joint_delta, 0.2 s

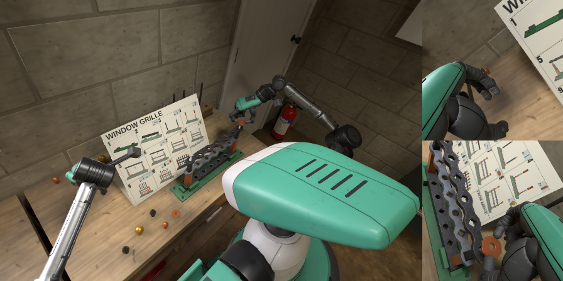R joints 74 93 -37 113 116 -78 -20, 438 -338 210, -5 1 -100, 71 70 -3, 15, tips 17 25 107, 17 67 108, 6 44 63, -10 43 56, -22 42 51. L joints 127 69 -90 119 79 -79 50, 523 235 213, 1 -2 -100, -100 1 -1, 39, tips 15 -20 124, 24 -74 126, 7 -74 125, -10 -40 66, -21 -39 59. Torso joints 158. Base. Camera 98 321 815, 41 -57 -71, -71 -69 15

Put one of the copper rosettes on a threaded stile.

R495517489508515527488485t501511496i502488495m500500500r500500500l500500500 L500500500500500500500501t500500500i500499500r500500499l500500499 B500500500
